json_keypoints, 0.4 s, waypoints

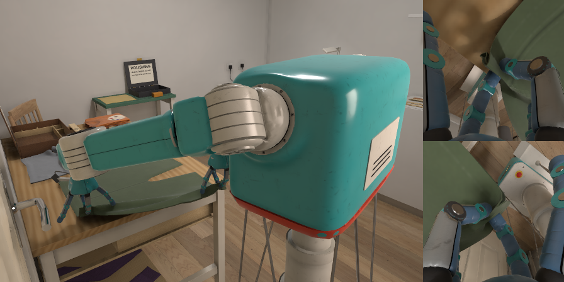R 375 -79 848, 1 0 -100, -98 22 -1, 0, tips 0 -12 122, 75 0 122, 0 2 121, -76 0 122. L 580 309 847, 0 0 -100, 97 -23 0, 2, tips 0 18 122, 80 0 120, 0 3 122, -77 0 121. Base. Camera -267 667 1383, 63 -69 -35, -74 -67 -2
{"right": {"points": [374.5, -79.1, 968.0, 385.2, -81.2, 848.0, 365.6, -76.8, 847.9], "thumb": [0.0, -11.5, 121.8], "index": [75.1, 0.0, 121.8], "middle": [0.0, 2.0, 120.6], "ring": [-75.7, 0.0, 121.8]}, "left": {"points": [579.8, 309.3, 967.0, 591.0, 306.4, 847.0, 569.7, 311.5, 846.9], "thumb": [0.0, 17.9, 121.9], "index": [80.4, 0.0, 120.3], "middle": [0.0, 2.6, 122.2], "ring": [-77.3, 0.0, 121.4]}, "base": [0.0, 0.0, 0.000]}

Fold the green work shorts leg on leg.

{"right": {"points": [375.5, -79.4, 967.7, 385.8, -81.5, 847.8, 366.3, -77.1, 847.7], "thumb": [0.0, 10.7, 106.2], "index": [75.5, 0.0, 121.7], "middle": [0.0, -26.6, 94.0], "ring": [-75.7, 0.0, 121.9]}, "left": {"points": [580.7, 309.5, 966.5, 590.9, 306.8, 846.5, 571.5, 311.5, 846.4], "thumb": [0.0, -5.0, 107.6], "index": [84.3, 0.0, 117.2], "middle": [0.0, 32.3, 92.6], "ring": [-77.0, 0.0, 121.6]}, "base": [-1.0, -0.1, 0.002]}
